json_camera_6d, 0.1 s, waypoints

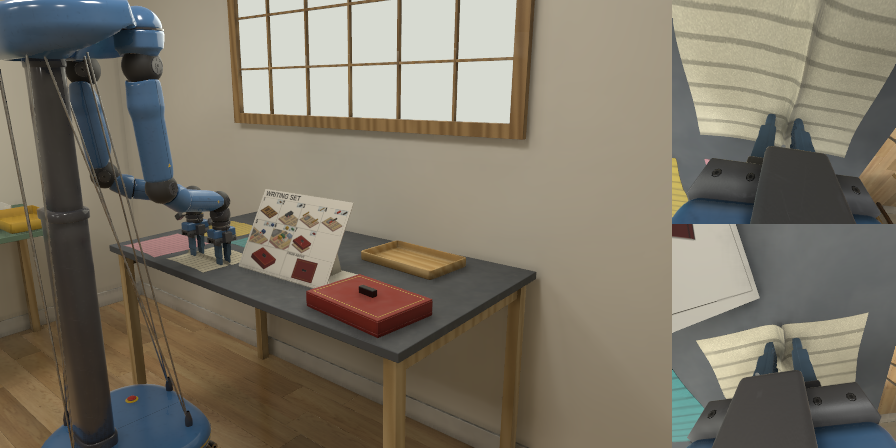R -417 134 2108, 2 97 24, -69 19 -70, 25. L -542 107 2224, 2 97 25, -69 19 -70, 25. Base. Camera 654, -2 -97 -25
{"right": {"position": [-0.417, 0.134, 2.108], "rotation": [0.722, 0.154, -0.674, -0.691, 0.189, -0.698], "gripper": 0.025}, "left": {"position": [-0.542, 0.107, 2.224], "rotation": [0.724, 0.158, -0.671, -0.689, 0.191, -0.699], "gripper": 0.025}, "base": [0.000, 0.000, 0.000]}

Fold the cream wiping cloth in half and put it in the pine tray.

{"right": {"position": [-0.417, 0.138, 2.108], "rotation": [0.718, 0.159, -0.677, -0.695, 0.185, -0.694], "gripper": 0.025}, "left": {"position": [-0.543, 0.110, 2.225], "rotation": [0.721, 0.153, -0.676, -0.693, 0.186, -0.697], "gripper": 0.024}, "base": [0.000, 0.000, 0.000]}
